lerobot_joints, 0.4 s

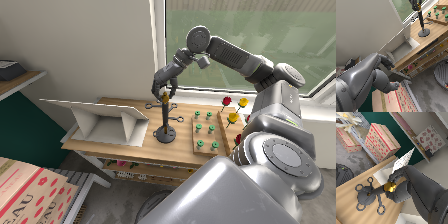R joints 89 75 -67 117 115 -75 -24, 358 -247 296, 1 1 -100, 37 93 1, 25, tips 15 26 124, 24 66 125, 6 65 125, -10 42 56, -22 42 51. L joints 131 82 -88 118 119 -86 0, 312 300 402, 0 0 -100, -71 71 0, 46, tips 15 -16 124, 24 -77 126, 6 -77 125, -10 -40 66, -22 -39 60. Torso joints 377. Base. Head -35 47. Camera 57 -46 589, 56 -40 -73, -58 -82 0
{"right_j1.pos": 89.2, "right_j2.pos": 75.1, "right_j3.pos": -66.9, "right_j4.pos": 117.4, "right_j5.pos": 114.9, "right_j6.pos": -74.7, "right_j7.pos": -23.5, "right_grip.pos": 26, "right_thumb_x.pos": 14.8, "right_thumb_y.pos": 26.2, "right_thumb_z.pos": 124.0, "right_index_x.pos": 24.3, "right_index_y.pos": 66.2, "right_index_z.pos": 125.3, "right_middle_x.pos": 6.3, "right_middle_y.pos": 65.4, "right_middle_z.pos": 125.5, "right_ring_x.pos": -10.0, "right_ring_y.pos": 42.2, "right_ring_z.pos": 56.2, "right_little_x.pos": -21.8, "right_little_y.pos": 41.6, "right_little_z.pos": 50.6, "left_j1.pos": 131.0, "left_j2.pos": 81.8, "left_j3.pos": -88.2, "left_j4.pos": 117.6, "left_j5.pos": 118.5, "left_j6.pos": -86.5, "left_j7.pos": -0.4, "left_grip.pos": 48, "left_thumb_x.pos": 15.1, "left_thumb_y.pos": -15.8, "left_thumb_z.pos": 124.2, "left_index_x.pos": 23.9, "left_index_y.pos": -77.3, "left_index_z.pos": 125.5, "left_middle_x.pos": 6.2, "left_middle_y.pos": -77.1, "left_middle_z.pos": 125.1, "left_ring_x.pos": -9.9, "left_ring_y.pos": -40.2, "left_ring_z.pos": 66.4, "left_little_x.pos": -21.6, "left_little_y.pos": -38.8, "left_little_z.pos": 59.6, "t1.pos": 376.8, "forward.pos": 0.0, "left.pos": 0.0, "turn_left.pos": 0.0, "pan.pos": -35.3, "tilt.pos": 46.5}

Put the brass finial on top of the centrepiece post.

{"right_j1.pos": 88.4, "right_j2.pos": 75.5, "right_j3.pos": -67.2, "right_j4.pos": 117.9, "right_j5.pos": 114.4, "right_j6.pos": -73.8, "right_j7.pos": -23.9, "right_grip.pos": 10, "right_thumb_x.pos": 16.8, "right_thumb_y.pos": 45.6, "right_thumb_z.pos": 118.2, "right_index_x.pos": 21.9, "right_index_y.pos": 55.3, "right_index_z.pos": 122.3, "right_middle_x.pos": 6.0, "right_middle_y.pos": 55.7, "right_middle_z.pos": 122.0, "right_ring_x.pos": -10.5, "right_ring_y.pos": 41.7, "right_ring_z.pos": 56.9, "right_little_x.pos": -21.4, "right_little_y.pos": 41.7, "right_little_z.pos": 50.5, "left_j1.pos": 131.0, "left_j2.pos": 81.9, "left_j3.pos": -88.2, "left_j4.pos": 117.6, "left_j5.pos": 118.5, "left_j6.pos": -86.5, "left_j7.pos": -0.4, "left_grip.pos": 48, "left_thumb_x.pos": 15.3, "left_thumb_y.pos": -16.4, "left_thumb_z.pos": 125.0, "left_index_x.pos": 23.8, "left_index_y.pos": -77.3, "left_index_z.pos": 125.5, "left_middle_x.pos": 6.2, "left_middle_y.pos": -77.9, "left_middle_z.pos": 125.9, "left_ring_x.pos": -10.0, "left_ring_y.pos": -40.5, "left_ring_z.pos": 66.0, "left_little_x.pos": -21.4, "left_little_y.pos": -38.7, "left_little_z.pos": 59.7, "t1.pos": 376.8, "forward.pos": 0.0, "left.pos": 0.0, "turn_left.pos": 0.0, "pan.pos": -35.3, "tilt.pos": 46.5}
